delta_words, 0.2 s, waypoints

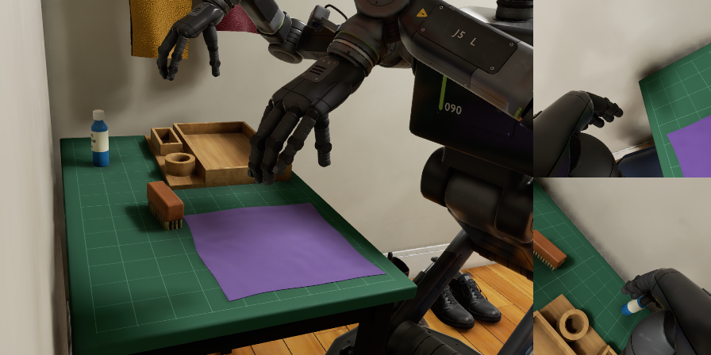R -132 212 1024, 0 100 0, -78 0 -62, 96, tips 15 -7 124, 21 102 125, 4 105 125, -13 102 122, -28 101 104. L 54 226 588, 0 100 0, 83 0 56, 94, tips 15 6 125, 21 -102 125, 4 -104 125, -12 -103 122, -28 -102 104. Base. Camera 431, 4 39 92, 100 -9 0

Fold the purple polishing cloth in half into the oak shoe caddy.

R right 12 down 44 near 19 tipaway 0 close 14t500505500i500490500m500488500r500494500l500494503 L right 7 down 43 away 17 cw 9 tipleft 1 close 6t500499500i500503501m500502500r500501500l500501501
